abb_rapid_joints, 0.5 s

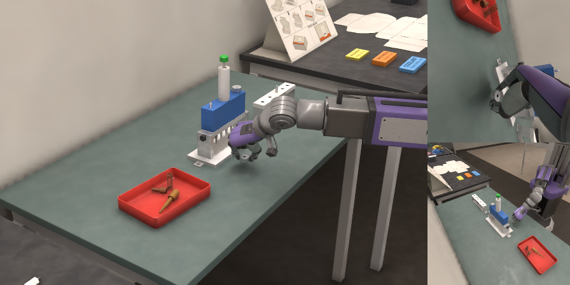R joints -33 92 78 -32 -58 6, 652 284 32, 21 -42 -88, 90 44 0, 4, tips 15 29 122, 15 65 123, 7 32 73, -8 28 67, -16 31 58. Torso joints 459. Base. Camera -222 1408 824, 58 -67 -47, -75 -66 0
MoveAbsJ [-33.3,91.8,77.5,-31.7,-58.0,6.5], vmax, fine, tool0;
g_MoveTo 4.3;
Set_thumb [15.4,28.9,121.8];
Set_index [15.4,64.7,122.5];
Set_middle [6.8,31.7,73.4];
Set_ring [-7.9,28.1,67.2];
Set_little [-16.4,30.6,58.0];
Set_torso [459.4];
Set_base [0.0,0.0,0.0];

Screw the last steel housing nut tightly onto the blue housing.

MoveAbsJ [-32.2,101.5,114.3,-28.5,-65.9,-0.1], vmax, fine, tool0;
g_MoveTo 0.0;
Set_thumb [17.0,45.1,116.1];
Set_index [18.1,48.3,118.7];
Set_middle [7.0,32.8,69.9];
Set_ring [-7.9,28.3,62.7];
Set_little [-16.0,30.9,58.0];
Set_base [0.0,0.2,0.0];
